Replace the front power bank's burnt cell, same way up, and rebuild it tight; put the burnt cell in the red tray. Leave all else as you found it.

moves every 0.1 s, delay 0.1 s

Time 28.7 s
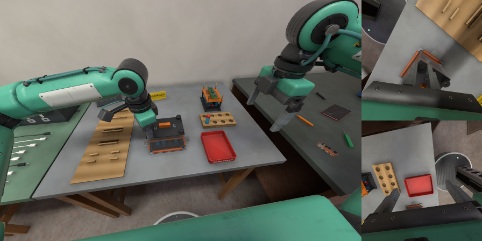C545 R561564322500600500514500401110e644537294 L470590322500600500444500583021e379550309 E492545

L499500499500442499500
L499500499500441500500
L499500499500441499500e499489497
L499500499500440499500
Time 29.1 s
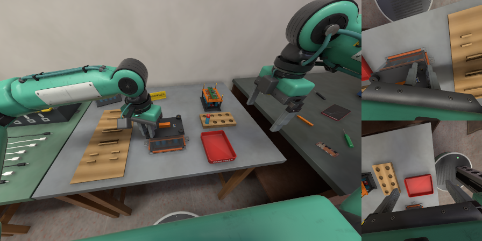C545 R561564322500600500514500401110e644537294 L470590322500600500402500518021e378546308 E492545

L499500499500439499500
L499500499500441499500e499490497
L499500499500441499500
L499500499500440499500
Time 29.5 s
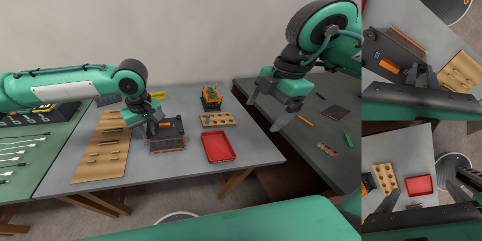C545 R561564322500600500514500401110e644537294 L470590322500600500424500435021e378541307 E492545

L499500499500441499500e499488496
L499500499501440499500
L499500499501440500500
L499500499500440500500e501486496
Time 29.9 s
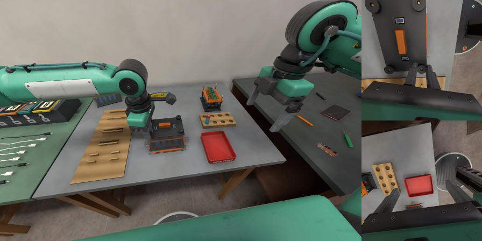C545 R561564322500600500514500401110e644537294 L470590322500600500504500400021e378536305 E492545

L499500499500441499500
L499500499500441499500
L499500499500440500500e501486496
L499500498500440500500
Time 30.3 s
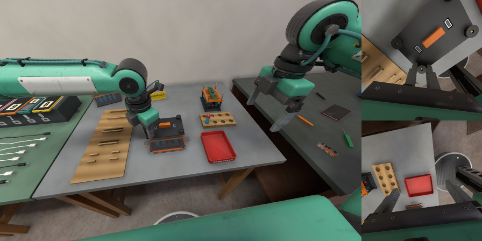C545 R561564322500600500514500401110e644537294 L470590322500600500580500440021e378530303 E492545

L499500498500440499500
L499500498500440499500e502485494
L499500498500440499500
L499500498500440499500
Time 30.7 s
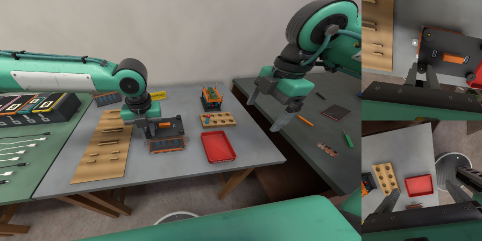C545 R561564322500600500514500401110e644537294 L470590322500600500597500526021e380523301 E492545

L499500498500441499500e504484494
L500500498500445499500
L500500499501466499500
L500500499501487500500
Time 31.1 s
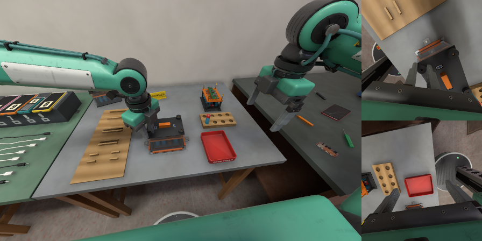C545 R561564322500600500514500401110e644537294 L469590322500600499542501591021e381516299 E492545

hold
hold
L500500499500501499510
L499500499500501499508
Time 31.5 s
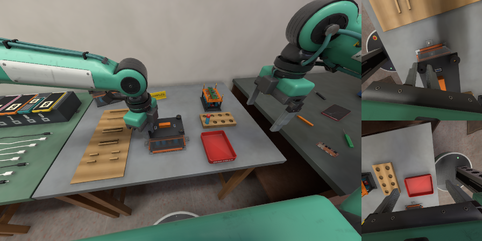C545 R561564322500600500514500401110e644537294 L469590322500600500531501595021e382515298 E492545

L499499499
L500499498501500500500
L500499498501504500500
L499499499500525501500
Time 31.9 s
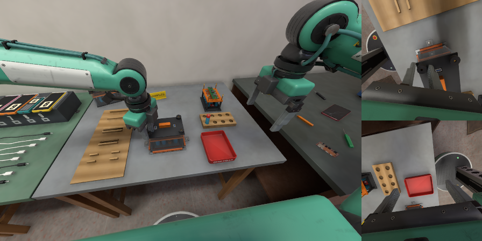C545 R561564322500600500514500401110e644537294 L470590322500600500531500595029e381516298 E492545

L499499500500547501500e497513506
L499500500500558500500
L499500499500560500500
L499500498500560500500e496515505
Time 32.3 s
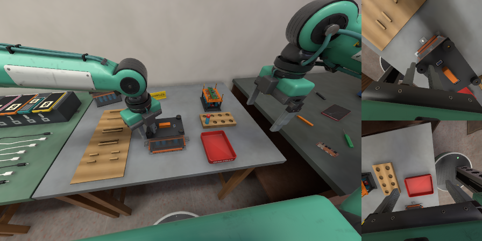C545 R561564322500600500514500401110e644537294 L470590322500600500579500562029e380520300 E492545

L499499499500559500500
L499499499501560501500
L499500499501560501500
L500499499500560501500e499516506
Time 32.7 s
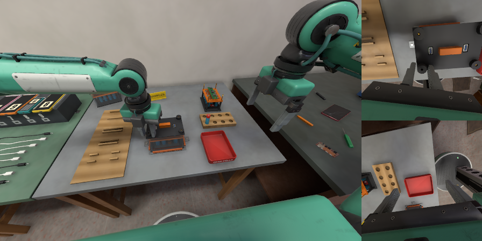C545 R561564322500600500514500401110e644537294 L469590322500600500597500477029e379527302 E492545

L499499499500559501500e499512504
L499499499500559500500
L499500499500559500500
L500500499500559501500e501513505
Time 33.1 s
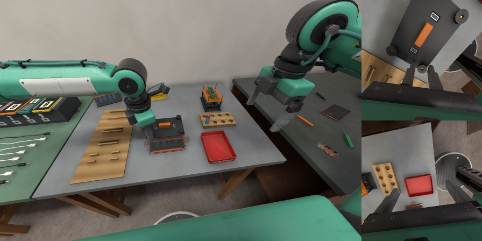C545 R561564322500600500514500401110e644537294 L469590322500600500542500409029e378534304 E492545

L500500499500559501500
L500499499500560500500e500511503
L499499499500560500500
L499499498501559501500
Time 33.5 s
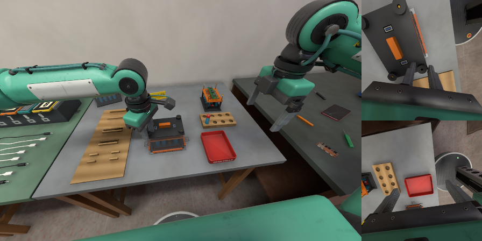C545 R561564322500600500514500401110e644537294 L470590322500600499455500411029e378539306 E492545

L499500498501560501500e500512503
L499500499500560500500
L499499499500559500500
L499499499500559500500e500510502
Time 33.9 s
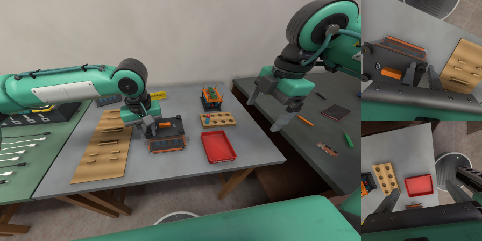C545 R561564322500600500514500401110e644537294 L469590322500600500402500480029e378544307 E492545

L500500499500560501500
L500500499500560501500
L499499499500555500471e501511502
L499499499500534500500
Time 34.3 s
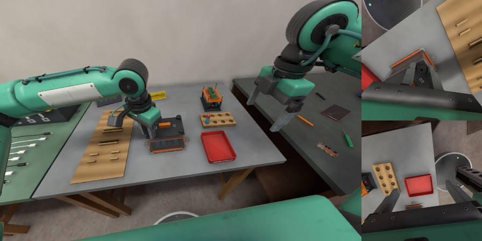C545 R561564322500600500514500401110e644537294 L470590322500600500416500555029e379549309 E492545

L499500499501512500500
L499500499
L499500499500496500500
L499500499500475500500
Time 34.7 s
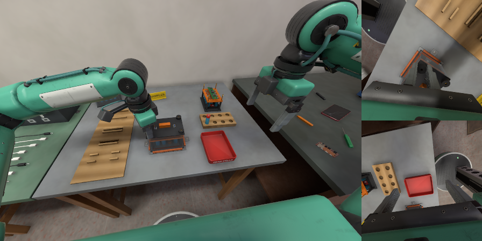C545 R561564322500600500514500401110e644537294 L470590322500600500446500584020e379551309 E492545

L499500499500453499500e498491497
L499500499500442499500
L499500499500440500500
L499500499500441500500e500489498
